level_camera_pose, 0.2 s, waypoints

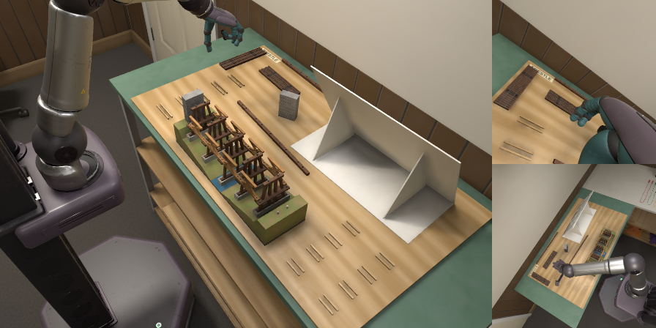R -73 663 1086, 0 100 -3, 88 1 48, 71, tips 15 4 124, 24 89 125, 6 90 126, -10 40 66, -21 39 59. Base. Camera 861, 0 74 67, 100 0 0
R482666521500600497588501548071t500500500i500500500m500500500r500500500l500500500 B500500500

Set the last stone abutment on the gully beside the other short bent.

R495670514501600498597500524071t500499500
